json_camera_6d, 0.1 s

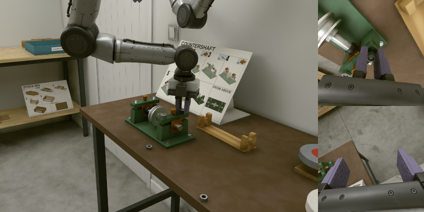R -109 -517 1357, -75 67 2, -27 -33 91, 94. L 80 9 955, -2 94 35, 95 13 -29, 16. Base. Camera 437, 2 -94 -34
{"right": {"position": [-0.109, -0.517, 1.357], "rotation": [-0.608, -0.671, -0.425, -0.272, -0.326, 0.905], "gripper": 0.094}, "left": {"position": [0.080, 0.009, 0.955], "rotation": [0.314, -0.325, 0.892, 0.949, 0.127, -0.288], "gripper": 0.016}, "base": [0.000, 0.000, 0.000]}

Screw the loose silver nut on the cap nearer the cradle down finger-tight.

{"right": {"position": [-0.108, -0.517, 1.356], "rotation": [-0.608, -0.671, -0.424, -0.273, -0.325, 0.905], "gripper": 0.094}, "left": {"position": [0.080, 0.009, 0.955], "rotation": [0.741, -0.223, 0.634, 0.671, 0.270, -0.690], "gripper": 0.000}, "base": [0.000, 0.000, 0.000]}
